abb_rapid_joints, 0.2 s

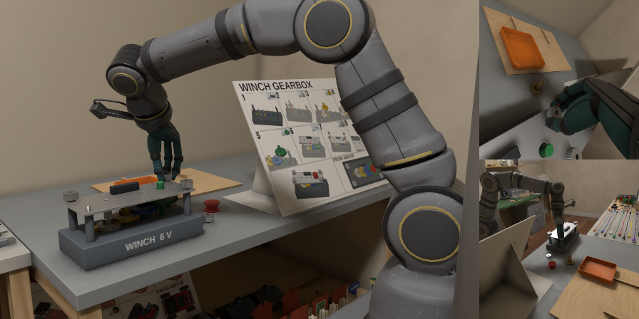R joints -23 21 1 85 -38 76 99, 513 93 99, 0 1 -100, 43 -90 -1, 15, tips 12 25 105, 20 53 105, 5 53 105. Torso joints 387. Base. Camera -160 508 290, 73 -65 -20, -67 -75 -1
MoveAbsJ [-23.3,21.0,1.3,84.7,-37.9,76.4,98.8], vmax, fine, tool0;
g_MoveTo 14.8;
Set_thumb [12.0,25.3,104.5];
Set_index [20.3,52.5,104.9];
Set_middle [5.2,52.9,105.2];
Set_torso [386.8];
Set_base [0.0,0.0,0.0];

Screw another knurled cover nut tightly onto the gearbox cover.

MoveAbsJ [-23.5,20.6,1.3,85.3,-38.7,76.1,98.3], vmax, fine, tool0;
g_MoveTo 1.0;
Set_thumb [13.0,27.3,104.5];
Set_index [20.3,51.5,104.9];
Set_middle [5.2,52.0,105.2];
Set_base [0.0,0.1,0.0];
